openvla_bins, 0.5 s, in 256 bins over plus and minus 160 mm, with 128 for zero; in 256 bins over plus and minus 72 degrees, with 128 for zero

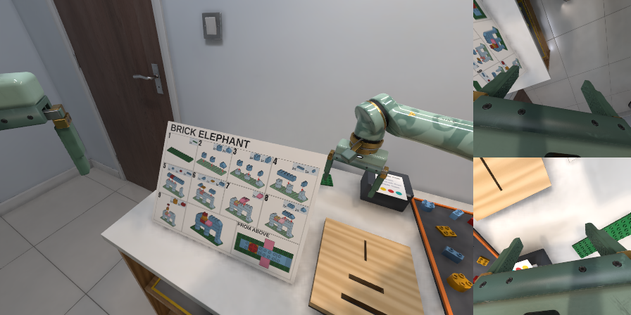R 319 74 567, 0 82 57, -79 -34 50, 110. L -272 26 257, 0 83 56, -89 26 -38, 110. Base. Head -27 34. Camera 492, 0 -83 -56

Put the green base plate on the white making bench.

128 128 128 128 128 128 255 128 128 128 128 128 128 255 131 128 129 128 128
